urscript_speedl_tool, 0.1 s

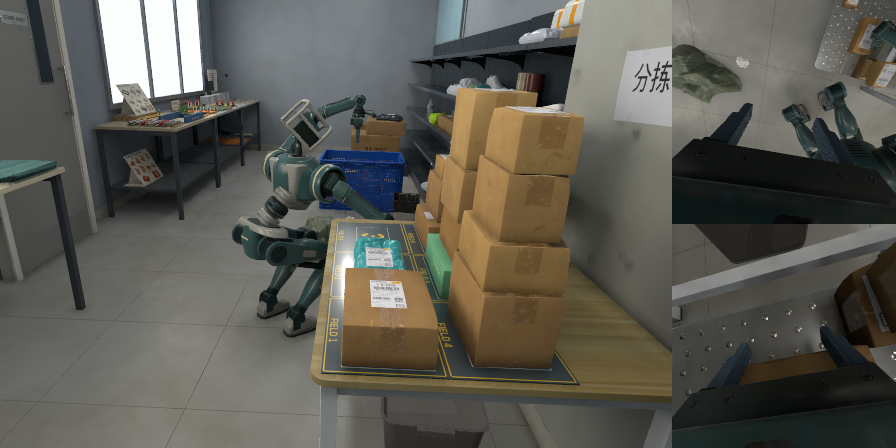R 377 1107 1865, -2 80 -60, -100 0 4, 96. L 128 372 2440, -3 100 0, -5 0 -100, 84. Base. Camera 1307, 1 34 94, 100 -3 0

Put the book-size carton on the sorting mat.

speedl(in_tool([-0.096, -0.006, -0.073, 0.03, -0.05, -0.09]), a=5) # right
rq_move(32) # right
speedl(in_tool([0.000, 0.000, 0.000, 0.00, 0.00, 0.00]), a=5) # left
rq_move(59) # left
set_base([0.000, 0.000, 0.00])
